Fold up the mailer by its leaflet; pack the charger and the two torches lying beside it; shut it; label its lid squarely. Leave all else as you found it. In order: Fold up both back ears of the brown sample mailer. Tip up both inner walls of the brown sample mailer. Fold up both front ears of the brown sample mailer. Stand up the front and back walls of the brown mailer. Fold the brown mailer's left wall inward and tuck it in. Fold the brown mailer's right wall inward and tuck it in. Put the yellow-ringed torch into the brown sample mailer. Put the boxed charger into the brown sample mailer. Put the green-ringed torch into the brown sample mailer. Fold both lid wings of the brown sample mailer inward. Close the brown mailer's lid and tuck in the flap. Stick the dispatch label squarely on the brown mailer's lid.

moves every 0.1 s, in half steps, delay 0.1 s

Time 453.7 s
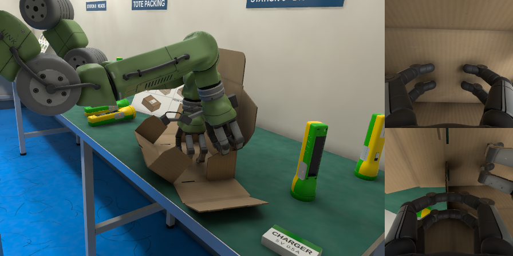C518 R529568420535593512468500595000t519494629i518504629m482505630r482495630e441525376 L505584446500600500469500595045t519531631i518470631m482470631r482530631e429526457

R499512499 L488428513t500488495i500520491m500519492r500481492
L476432527t500497501i500500502m500500502r500500502
L465438536t500501502i500498504m500498504r500502504
L460440542t500498500i500503501m500503501r500496501
L454446542t500499501i500501502m500501502r500499502
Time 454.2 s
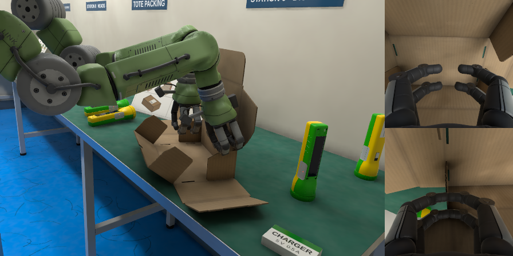C518 R529568420535593512468500595000t519494629i518504629m482505630r482495630e441525376 L498566454501600500469500595024t519522630i518482629m482482629r482518629e424525459

L441458538t500498500i500500501m500500501r500500501
L425472535t500495500i500503500m500503500r500497500
L412486531t500497501i500501501m500501501r500499501
L406496526t500495501i500504501m500504501r500497501
L402498525t500496501r500498501
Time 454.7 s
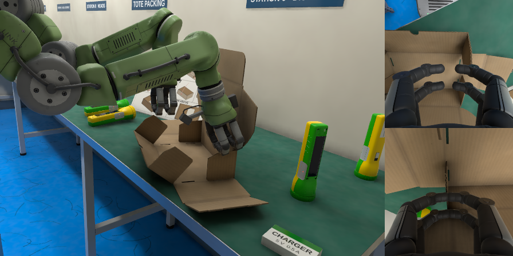C518 R529568420535593512468500595000t519494629i518504629m482505630r482495630e441525376 L477560462501600500469500595016t519517631i518485630m482485630r482515630e405524461

L403502523t500497498i500504498m500504498r500496498
L417516517t500499500i500502500m500502500r500498500
L432534506t500496500i500504500m500504500r500496500
L449550497i500503501r500496501
L467556495t500496501i500504501m500504501r500496501
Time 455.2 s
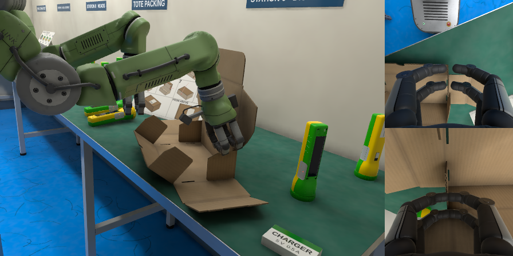C518 R529568420536593512468500595000t519494629i518504629m482505630r482495630e441525376 L457566465500600500469500595005t519511630i518490630m482490630r482510630e384527460

L501536501t500496500i500504500m500504500r500495500
L533510511t500496500i500505500m500505500r500495500
L549492515t500496500i500504500
Rt500510494i500484490m500483488r500516489 L550484516t500499499i500502499m500503499r500497499
Rt500505497i500490494m500489493r500510493 L550486516t500498498i500504497m500504498r500495497
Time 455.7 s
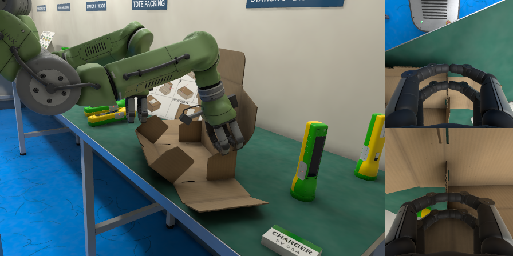C518 R529568420536593512468500595000t519494629i518504629m482505630r482495630e441525376 L464568468500600500469500595000t519507631i518494631m482494631r482506631e391528461

Rt500501499i500496498m500495497r500504497 L549492515i500504497m500504498
Rt500498501i500500501m500498499r500501499 L546498515
Rt500502500i500496499m500494497r500505497 L543502515i500503499
Rt500508496i500488493m500486490r500514491 L545502513m500503499r500496498
Rt500513492i500480486m500478483r500522484 L550502513
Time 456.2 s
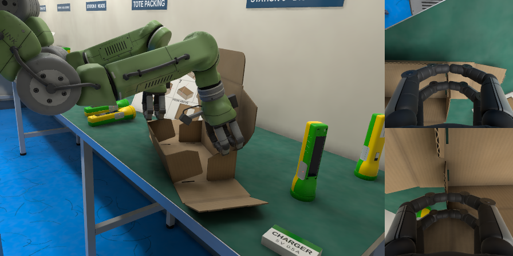C518 R529568421536593512468500595000t519493628i518504628m482505630r482494630e441525376 L477568472500600500469500595000t519507630i518494630m482494630r482506631e404528462

Rt500514492 L555504514m500502499
L555508517r500497498
L550512516
Ri500480486 L545514516
Ri500479486m500478484r500522485 L533516514t500499499
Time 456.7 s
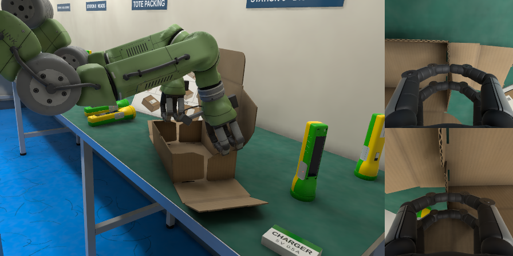C518 R529568420536593512468500595000t519494628i518504628m482504630r482494629e441525376 L491570476499600500469500595000t519507630i518495629m482493630r482506631e418527465

L525514512
L515514508i500501500
Rr500522484 L506516503
Rt500514492m500478483 Lm500502499
Lt500493496i500508496m500511493r500491495
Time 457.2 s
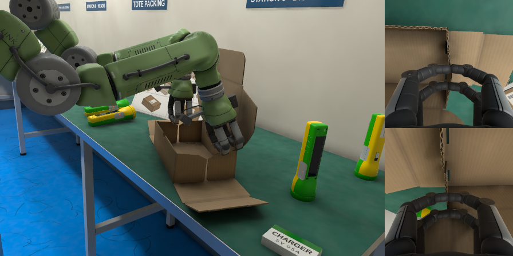C518 R529568420536593512468500595000t519494629i518504629m482504630r482495630e441525376 L495571478500600500469500595000t519508630i518496628m482493630r482505629e421527466

Lt500488492i500516490m500518487r500483489
Lt500485490i500519487m500522484r500479486
hold
hold
R484508491495500514500t500513492i500480486m500479484r500521485 Li500520487
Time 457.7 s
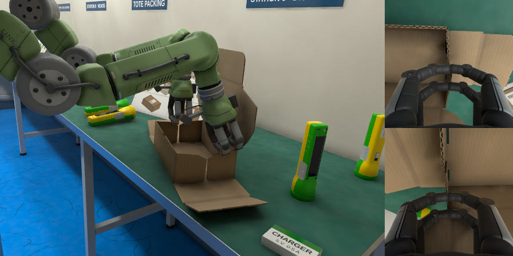C518 R529568420536593512468500595000t519494629i518504629m482504630r482495630e441525376 L495571478500600500468500595000t519506629i518495628m482494629r482505628e421527466

R468506485490500529500t500509495i500487491m500486489r500514490 Lr500479486
R464500483489500533500t500499500i500501499m500500498r500501498
R465492485489502533500t500497501i500505501m500504500r500497500
R464490483489502533500t500492501i500510501m500509500r500491501
R467492483490500532500t500497501i500504501m500504501r500496501
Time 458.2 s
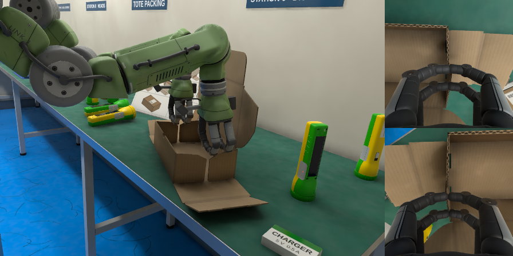C518 R519568416509600503469500595003t519490630i518509630m482509630r482491630e447520378 L495571478501600500468500595000t519506629i518496628m482494629r482505628e421527465

R480498490493500520500t500494501i500507501m500507501r500493501
Rt500498500i500503500m500503500r500498500
R500504500t500493500i500508500m500508500r500493500
R500508500t500493500i500508500m500508500r500492500
R500524500m500506500
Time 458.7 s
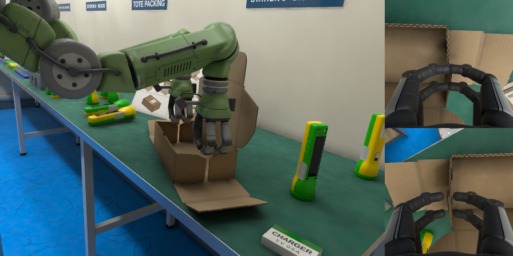C518 R516568414500600500469500595021t519482631i518518631m482518631r482483631e449518379 L495571478501600500468500595000t519506629i518496628m482494629r482505628e421527465

R499542501r500496500
R499552501
R499550501t500502500i500498500m500498500r500502500
R499530501
R499510501t500504500i500497500m500497500r500503500
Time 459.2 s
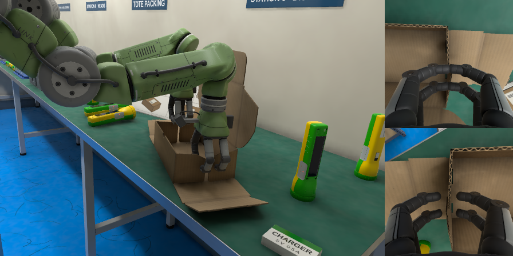C518 R516579414500600499469501595024t519480631i518520631m482520631r482480631e448522379 L495571478501600500468500595000t519506629i518496628m482494629r482505628e421527465

R499502501t500501499i500499499m500499499r500501499
R499502501t500503498i500496498m500496498r500504498
Rt500503500i500495500m500495500r500505500
R500500503m500496501r500504501
R499502504t500503501i500496501m500496501r500504501
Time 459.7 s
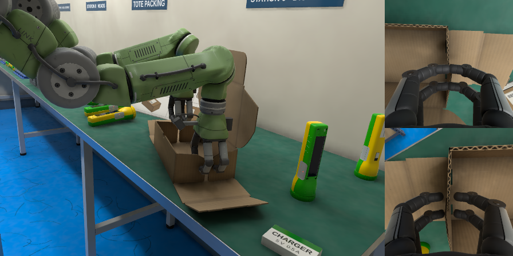C518 R516580415500600499469500595014t519485630i518515630m482515630r482485630e448522379 L495571478501600500468500595000t519506629i518496628m482494629r482505628e421527465

Rt499503500i500495500m500496500r500505500
R499502501t499503500i500495500m500495500r500505500
Rt500504500i500495500m500495500r500505500
Rt500504500i500495500m500495500r500505500
R499502501t500504500i500495500m500495500r500505500
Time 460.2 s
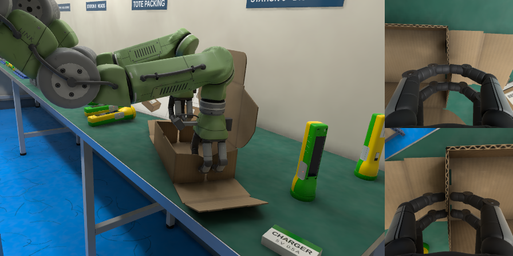C518 R516580415500600499469500595003t518490631i518508631m482508631r482491631e448522379 L495571478501600500468500595000t519506629i518496628m482494629r482505628e421527465

R499512501t500504500i500496500m500499500r500500499
R500522500t500501499i500498498m500497498r500503498
R499528499t500503497i500494496m500493496r500507496
R500528500t500505496i500491494m500490494r500511495
R499522499r500510495
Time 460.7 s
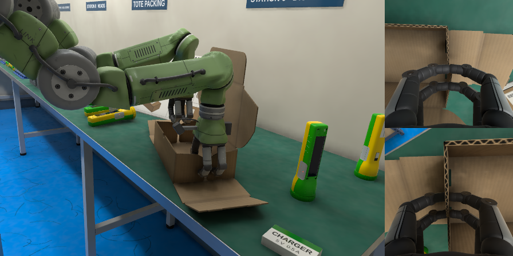C518 R516583416500600500469500595000t518492629i518506629m482507629r482492629e448523379 L495571478501600500468500595000t519506629i518496628m482494629r482505629e421527465

hold
hold
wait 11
L499494499t500487492i500519487m500521486r500480486
L499476501t500492496i500513493m500514492r500487492
L500462508t500502500i500499499m500500498r500501499
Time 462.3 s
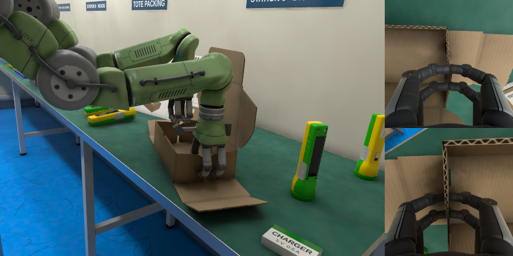C518 R516584416501600500469500595000t518491629i518506628m482507629r482492629e448523379 L495570478500600500469500595000t519505629i518495629m482494630r482504629e422526466

L497462516t500504501i500495501m500497501r500505501
L490466534497500500500t500509502i500490502m500491501r500510502
L486472552496500499500t500503501i500495502m500496501r500505502
R499514499 L482478562493502499500t499506501i500492501m500493501r500508501
R499508499e500504500 L479478568493500499500t499501500i500498500m500498500r500502500e491474522
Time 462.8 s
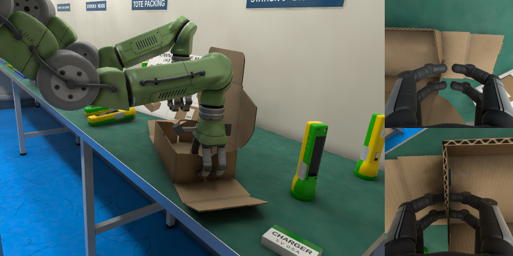C518 R516584416501600500469500595000t518492629i518506628m482507629r482492629e448523379 L492561487501600498469503595008t519512631i518488631m482488631r482512631e422522469

R499504499 L479478568494500497500t499507500i500493500m500493500r500507500
R499500499 L478478566496500499500t500501500i500499500m500499500r500501500
L476482565496500499500t500506500i500494500m500494500r500506500
R499500499 L478488561496500499500t500501500i500498500m500498500r500501500
L483512549496500499500t500507500i500493500m500493500r500507500
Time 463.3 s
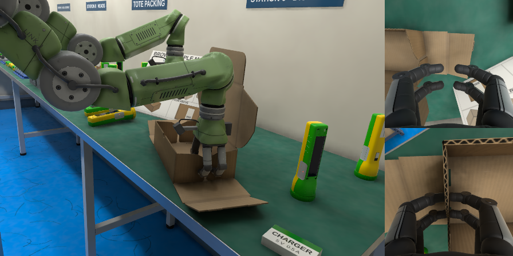C518 R516583416500600500469500595000t518492629i518506629m482507629r482492630e448524379 L486556505503600491469509595021t518519631i518482631m482482631r482518631e421517476

L486536536496500499500t500501500i500499500m500499500r500501500
L491562525496500499500t500506500i500494500m500494500r500506500
L495576514t500501500i500499500m500499500r500501500
L496580507499500499500t500506500i500494500m500493500r500507500
L497576500t500508501i500492500m500492500r500508500
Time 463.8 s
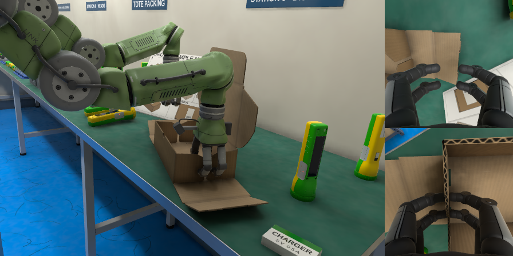C518 R516583416500600499469501595000t518492629i518506629m482507630r482492630e448524379 L484570513503599487470513594031t518524631i518477631m482477631r482523631e420523478

L498570496t500507501
L501560490t500504500
L510534468t500501499
L514502448
L514460448
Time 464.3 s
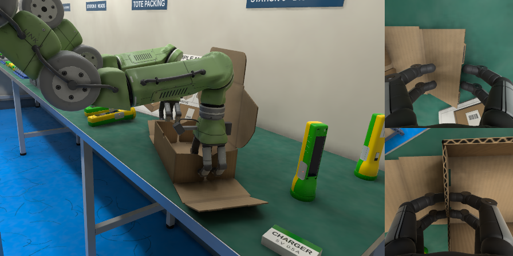C518 R516583416500600499469501595000t518492629i518506629m482507630r482492630e448524379 L485584509503599487470514594047t518532631i518469631m482469631r482531631e418526475

L512428457
L513416453
L517418443t500499500
Ri500491494 L522428431r500499499
L524438422
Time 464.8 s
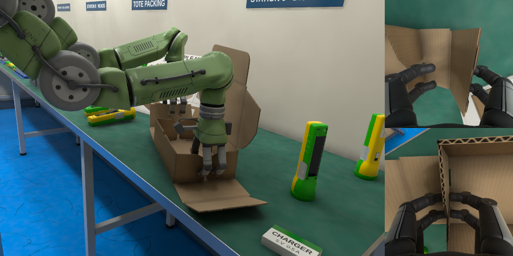C518 R516583416500600500469501595000t518491630i518506630m482507629r482492630e448523379 L490566495504599488469513594047t518532631i518469631m482469631r482532631e420523472

L523456424500500500500
L521476430501500501500
L519484434503500503500t501498499
L519486437504500501500
L520494440
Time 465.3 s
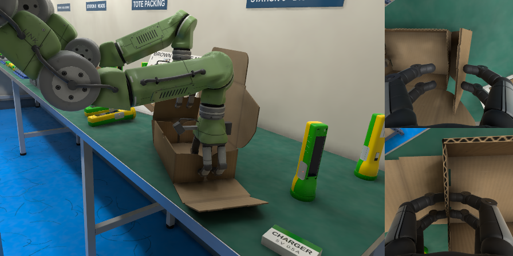C518 R516583416500600500469501595000t518492629i518506629m482507630r482492630e448523379 L496557476503599490469511595047t519532631i518469631m482469631r482531630e423520467

L518504441503500500500
L517510443504500501500
L516516444504500501500
L514530448504500501500
L511538461506500503500
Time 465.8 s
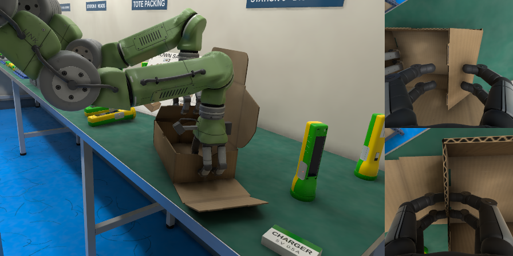C518 R516583416500600499469501595000t518492629i518506629m482507630r482492630e448523379 L501559461502600494469506595046t519531630i518469631m482469631r482531630e427522462

L497502503506500503500
L482458546506500500500t499501501
L475442572506500500500r500500501
L471446579
L472454585
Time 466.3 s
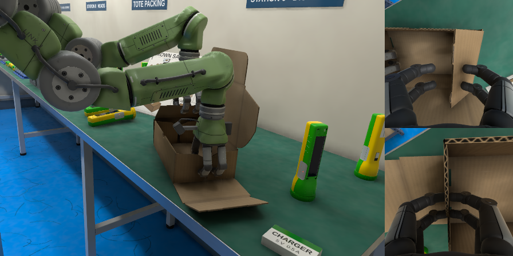C518 R516583415500600500469500595000t518492629i518506629m482507630r482492630e448523379 L498554468501600500469501595046t518531631i518469631m482469631r482531630e426517464

L470464589
L469478594501500501500
L468490595
L468496595
L469498594
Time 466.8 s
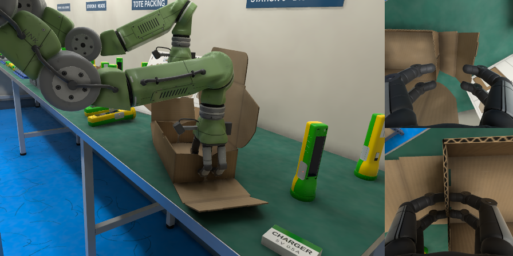C518 R516583416500600500469500595000t518492629i518506629m482507630r482492630e448523379 L490548493500600499469501595047t518531631i518469631m482469631r482531631e422513471

L468502592
L469512588
L474532579
L478554566
L485574540
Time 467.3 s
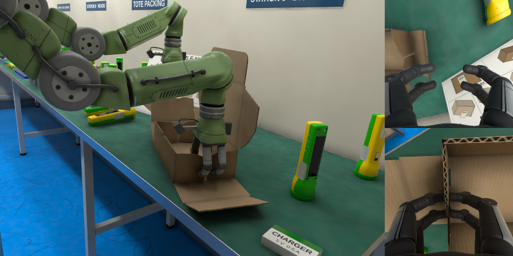C518 R516583416500600500469501595000t518492629i518506629m482507630r482492630e448523379 L483553517500600499469501595047t518531631i518469631m482469631r482531631e421516478

L492580517
L497554503
hold
hold
hold
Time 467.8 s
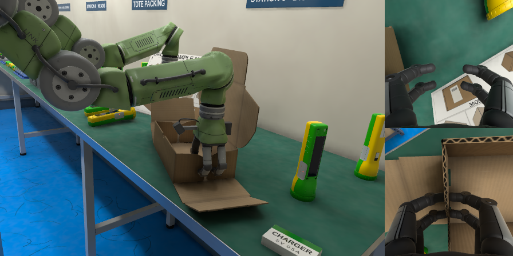C518 R516583416500600499469501595000t518492629i518506629m482507630r482492630e448523379 L481566521500600500469500595047t518531631i518469631m482469631r482531631e420521478

hold
hold
R499500499
hold
R499498499
R499496499
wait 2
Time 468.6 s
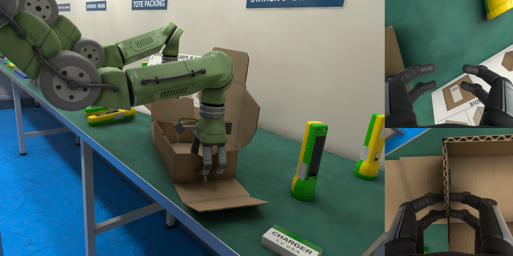C518 R516583416500600499469501595000t518492629i518506629m482507630r482493630e448523379 L482566521500600500469500595047t518531631i518469631m482469631r482531631e420521478

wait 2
L508512470490500496500t500502501i500498501m500498501r500502501
L517520440478500494500t500503502i500497503m500497503r500504503
L519504431477500493500t500503503i500496504m500496504r500504504
L519482437480500493500
L518474438477500493500t500502503i500498503m500498503r500502503
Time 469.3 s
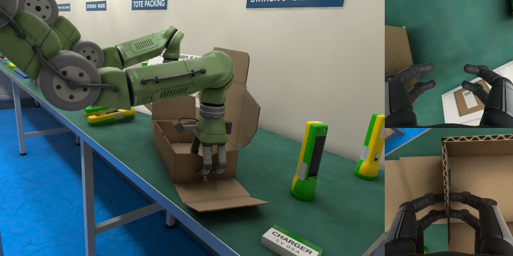C518 R516583416500600499469501595000t518492629i518506629m482507630r482493630e448523379 L485568509504599486469514594053t518534634i518465634m482465634r482535634e419522476

L517478437474500493500
L517494437470500489500t500502502i500499502m500499502r500501502
R499498499 L518510438467500489500m500499501
L517520443468500490500t500501501
L516522447475500491500t500499498i500502498m500501498r500498498
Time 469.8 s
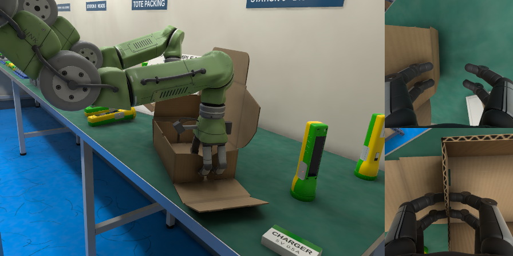C518 R516583415500600499469501595000t518492629i518506629m482507630r482493630e448523379 L491566492512591461472540587057t518537637i518463637m482463637r482537637e419524476

L514518448490500493500t500496498i500504499m500504499r500496499
L514512448503500494500t500493498i500508499m500508499r500492499
L513508447518498492500t500489497i500515497m500515497r500485497
L510512447529498489500t500490496i500512498m500512497r500485495
L508516456536498487500t500488491i500511492m500511491r500483487
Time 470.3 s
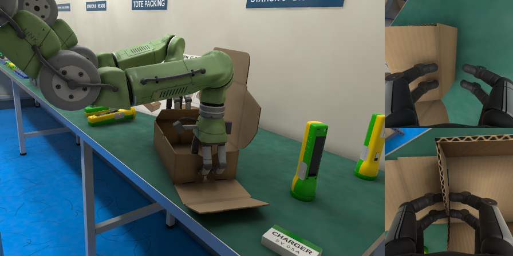C518 R515582416500600499469501595000t518491630i518506629m482507630r482492630e448523379 L496568479519590462474542587031t518527633i518480629m482480631r482525634e415528470

L505518467540496485500t500502498i500489503m500490500r500504497
L503516481542492484500i500482508m500485503r500509501
L500512494542490481500t500503503i500480513m500491504r500508504
L499514501539490478500t500500501i500482512
L500512503536490478500t500497500i500493504m500503500r500498500
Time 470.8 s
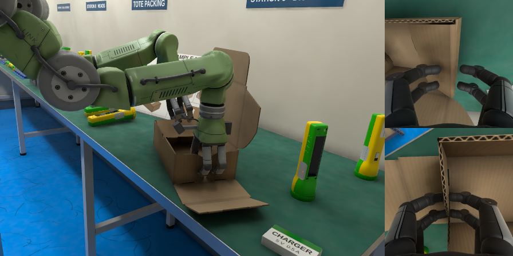C518 R516582415500600500469500595000t518491630i518506629m482507630r482492630e448523379 L498570474534594496473513595036t518525631i518473630m482474631r482525630e402531462

L493522502526492486500i500504501m500503500
L487534499515496492500i500498500r500499500
L486542498508498497500t500497500i500502500m500503499r500497499
L486544498t500496499i500503499m500504498r500495498
L491536498
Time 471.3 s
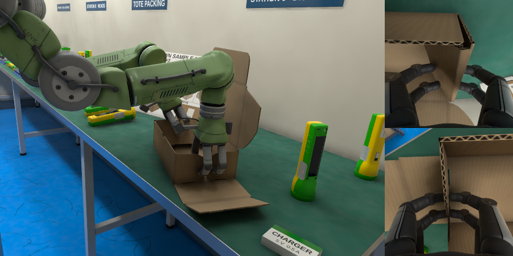C518 R516582415500600500469500595000t518491630i518506629m482507630r482492630e448523379 L497577475542590513469501595039t518522630i518468632m482477630r482523630e395532461

L496526499i500505499m500503499
L499514499t500497499i500504498m500504499r500496499
L499506501t500496499i500505497m500505499r500495499
L497502503t500496499i500505497m500506499r500494499
L497500506t500496499i500505497m500507498r500494498
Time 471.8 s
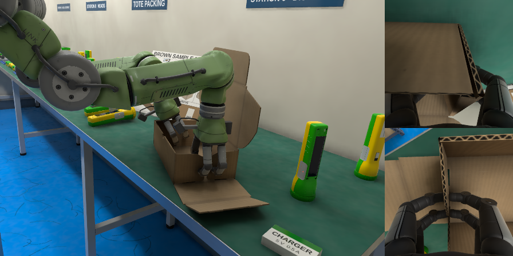C518 R516582415500600499469500595000t518491630i518506629m482507630r482492630e448523379 L496583475542590513469500595027t518518629i518475629m482481629r482518628e393532461

L496500507t500495499i500505498m500508497r500493498
L496500507i500506498m500509496r500493498
L495500509t500495499i500507498m500510496r500493498
L495500512t500495498i500508497m500511495r500492497
L495500512i500509496m500513494
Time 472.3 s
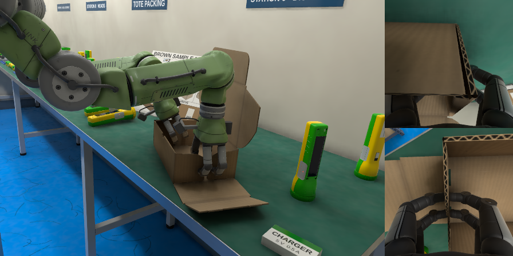C518 R516582415500600500469500595000t518492630i518506629m482507630r482493630e448523379 L495583476542590513469500595024t518516629i518476629m482481630r482516629e392532461

L496500510t500495497i500510495r500492496
Rt500505496i500491495m500490493 Li500511495m500514493r500491496
Lt500494498i500511495m500515493r500491496
Lt500494498m500514493r500490496
Li500509496m500514493
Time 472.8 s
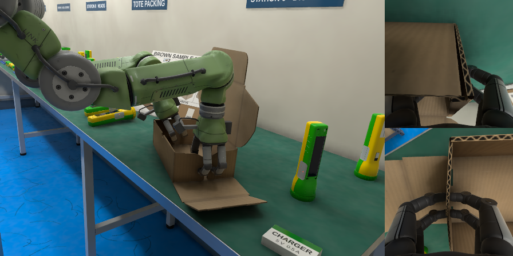C518 R516582416500600499469500595000t518491629i518506629m482507630r482493630e448523379 L495583477542590513469500595017t518514628i518480628m482484628r482514628e392532461

Lt500495497r500490495
Li500506497r500492496
L501498496t500497498i500504498m500511494r500493497
L504498487
L502498486i500503498
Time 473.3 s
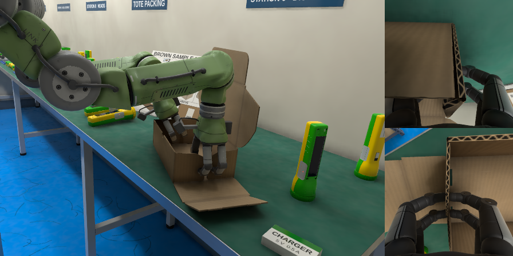C518 R516582415500600499469501595000t518491629i518506629m482507630r482493630e448523379 L495583477542590513469500595012t518512627i518484627m482486628r482512627e393532461

hold
Lt501496498i500504497m500512493r500491495
L500498497t501495497i500506496m500514491r500489494
L499498499t500493497i500508496m500515490r500487493
L499498501i500506498
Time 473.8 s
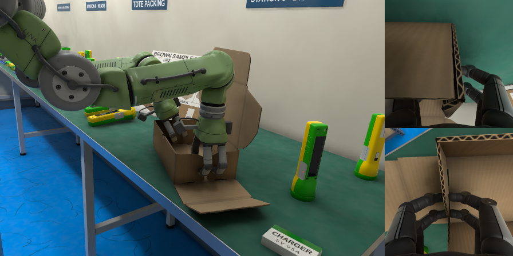C518 R516582415500600499469500595000t518491629i518506629m482507630r482492630e448523379 L496583476542590513469500595009t519511627i518486625m482488627r482511627e393532461

L497498506t500495498i500503500
L497498506i500503499
L497498506t500497498i500501500m500511493r500491495
L497498506t500496497i500504499m500513491r500489494
L496498504
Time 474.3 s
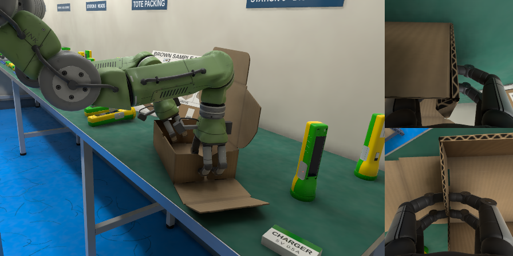C518 R516582415500600500469500595000t518491629i518506629m482507630r482493630e448523379 L495583477542590513469500595006t519510627i518488625m482489627r482510627e393532461

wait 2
Lm500514490
hold
L497504500t500498499i500501500m500510493r500492496
L497514500t499500500i500498501m500508495r500495497
L497522500t500502501i500494503m500505497r500498499
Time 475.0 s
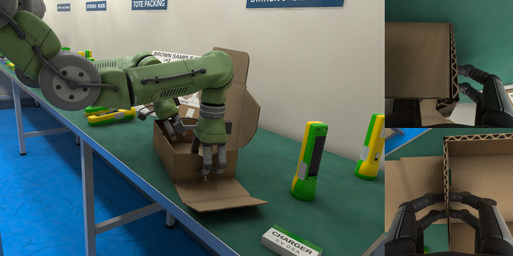C518 R516582415500600499469500595000t518491629i518506629m482507630r482493630e448523379 L495583478542590514469500595006t519509627i518488625m482488627r482510627e392532461

R499500499 L497530500m500504498r500499500
L497530500t500500501i500499500m500502499
L497526500t500498499i500504498m500500501r500499500
L496530502t500499499i500503498m500499501r500500501
L496532502t500500499i500503499r500501500
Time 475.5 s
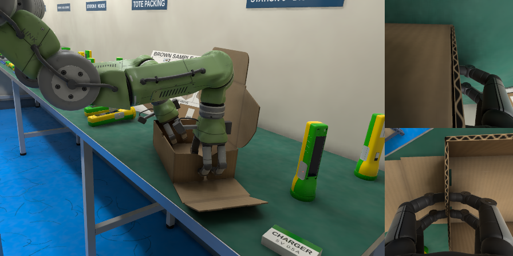C518 R515582415500600500469500595000t518491629i518506629m482507630r482493630e448523379 L495586477542590513469500595009t518511627i518485626m482488626r482511626e393533461

L497536500i500503499r500501500
L497538500i500504499r500500499
L496540502r500499500
Li500502500
hold
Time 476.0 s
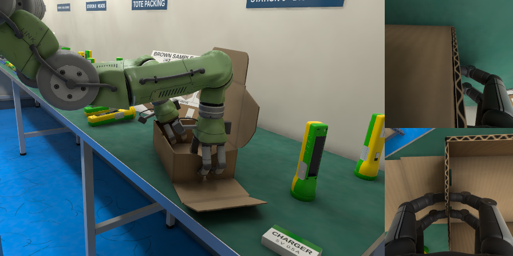C518 R515582415500600500469500595000t518491629i518506629m482507630r482493630e448523379 L495586477540591512470501595007t518511627i518489625m482487626r482512627e394533461

Lt500499499
Li500502499
Lt500498499r500498499
hold
Rt500503499i500496498m500495497r500505498 L497534503
Rt500500501i500499500m500499500r500501500 L497528503i500503499
R501498501t500499500i500501500m500501500r500499500 L497520503
Rt500498500i500502500m500502500r500498500 L497514503
R501488501t500500499i500500499m500500499r500500499 L497510503t500498499
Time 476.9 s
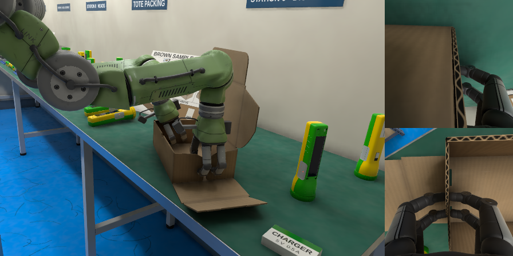C518 R515582415500600499469500595002t518489630i518507630m482509630r482491631e448523379 L495586477540591512469500595006t518511627i518489626m482487627r482511627e394533461

R500466500t500499499i500500499m500500499r500500499
R499450501t500495500i500505500m500505500r500495500 Li500504498
R499446501t500492500i500510500m500509500r500490500
R501448496501500501500t500496501i500507501m500506501r500494501 Lr500498499
R505452486t500494501i500508501m500507500r500493500 Lt500498499i500504497
